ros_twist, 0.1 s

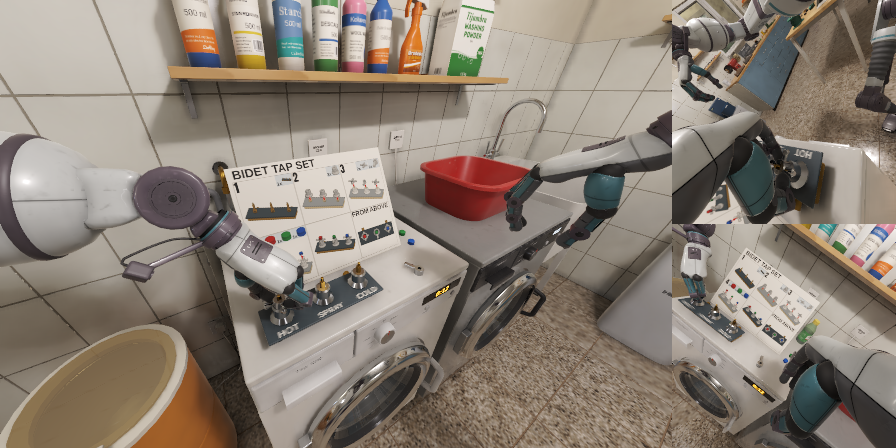R 547 -418 201, 0 1 -100, 87 50 0, 47, tips 21 24 153, 30 91 155, 6 92 155. L 564 51 63, 22 -8 -97, 36 93 0, 9, tips 23 -37 132, 27 -76 134, 9 -55 79. Base. Head -8 31. Camera 263 -12 415, 85 -11 -52, -13 -99 0

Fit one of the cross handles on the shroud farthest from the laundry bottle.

right_twist: {linear: {x: 0.000, y: 0.000, z: 0.000}, angular: {x: 0.00, y: 0.00, z: 0.00}}
right_gripper: {position: 0.046}
right_thumb: {thumb_x: 0.000, thumb_y: 0.000, thumb_z: 0.000}
right_index: {index_x: 0.000, index_y: 0.000, index_z: 0.000}
right_middle: {middle_x: 0.000, middle_y: 0.000, middle_z: 0.000}
left_twist: {linear: {x: 0.000, y: 0.000, z: 0.000}, angular: {x: 0.00, y: 0.00, z: 0.00}}
left_gripper: {position: 0.010}
left_thumb: {thumb_x: 0.005, thumb_y: 0.011, thumb_z: -0.004}
left_index: {index_x: -0.001, index_y: -0.011, index_z: -0.001}
left_middle: {middle_x: 0.000, middle_y: 0.000, middle_z: 0.000}
cmd_vel: {linear: {x: 0.000, y: 0.000}, angular: {z: 0.00}}
head: {pan: 0.00, tilt: 0.00}
